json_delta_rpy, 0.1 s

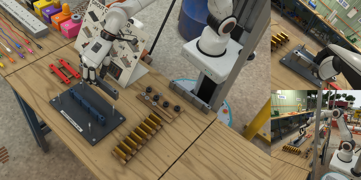R 750 -94 153, 1 1 -100, 99 16 1, 12, tips 21 51 176, 34 84 178, 9 84 178, -15 60 80, -31 59 72. Base. Camera 1143 574 1011, -44 -47 -77, -79 61 7

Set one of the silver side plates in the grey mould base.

{"arm": {"position": {"x": 25.1, "y": 5.4, "z": 0.0}, "grip": 0.00}}
